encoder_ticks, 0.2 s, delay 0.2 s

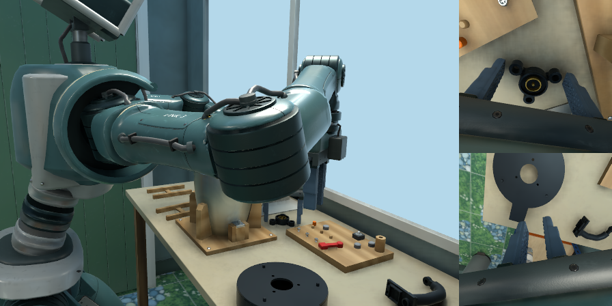R joints 104 80 -88 122 -79 102 -77, 349 -345 993, 0 0 -100, 87 50 0, 22. L joints 87 4 -108 61 -83 72 -71, 535 1 801, 0 -1 -100, -80 61 -1, 80. Torso joints 342. Base. Camera -63 -829 1207, 45 87 -21, 89 -46 1
3234,2957,1043,3434,1145,3209,1174,22,3043,2094,815,2745,1104,2867,1243,80,342,0,0,2048

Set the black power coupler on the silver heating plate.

3234,2957,1043,3434,1145,3208,1174,22,3038,2090,813,2735,1104,2867,1238,80,342,0,0,2048
